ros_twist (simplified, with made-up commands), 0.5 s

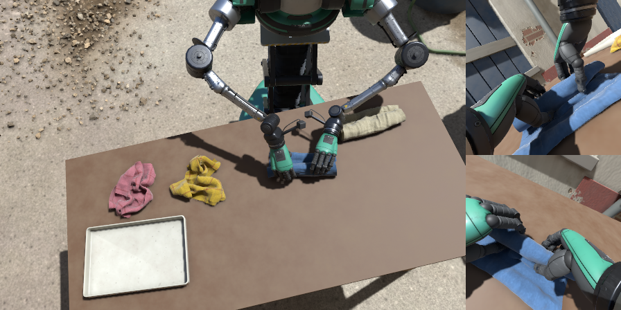R 604 -43 824, -3 27 -96, 99 10 0, 27, tips 16 24 125, 22 69 127, 4 64 127, -13 57 121, -28 58 110. L 607 41 835, 65 -29 -70, -66 23 -71, 35, tips 16 -17 125, 21 -69 126, 4 -65 126, -12 -63 122, -28 -62 110. Base. Camera 1152 -166 2154, -42 -7 -91, 0 100 -7

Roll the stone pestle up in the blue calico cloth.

right_twist: {linear: {x: -0.004, y: 0.001, z: 0.000}, angular: {x: -0.02, y: -0.18, z: -0.01}}
right_gripper: {position: 0.009}
right_thumb: {thumb_x: 0.000, thumb_y: 0.000, thumb_z: 0.000}
right_index: {index_x: 0.000, index_y: 0.000, index_z: 0.000}
right_middle: {middle_x: 0.000, middle_y: 0.000, middle_z: 0.000}
right_ring: {ring_x: 0.000, ring_y: -0.003, ring_z: 0.000}
right_little: {little_x: 0.000, little_y: 0.000, little_z: 0.000}
left_twist: {linear: {x: -0.003, y: 0.005, z: 0.005}, angular: {x: 0.01, y: 0.19, z: 0.00}}
left_gripper: {position: 0.057}
left_thumb: {thumb_x: -0.002, thumb_y: 0.052, thumb_z: 0.005}
left_index: {index_x: 0.001, index_y: -0.039, index_z: 0.002}
left_middle: {middle_x: 0.000, middle_y: -0.032, middle_z: 0.000}
left_ring: {ring_x: 0.000, ring_y: -0.028, ring_z: 0.000}
left_little: {little_x: 0.002, little_y: -0.029, little_z: -0.002}
cmd_vel: {linear: {x: 0.000, y: 0.000}, angular: {z: 0.000}}
